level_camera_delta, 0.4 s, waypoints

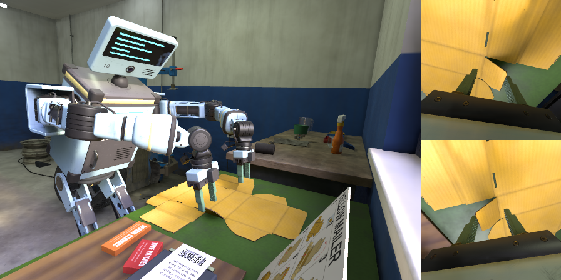R 6 321 669, 18 98 2, 52 -11 85, 58. L 158 321 909, 7 98 -16, 54 10 84, 59. Base. Camera 375, 1 18 98, 100 -5 0

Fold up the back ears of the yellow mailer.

R530491549512497494493 L469491452488503508493 B500500500
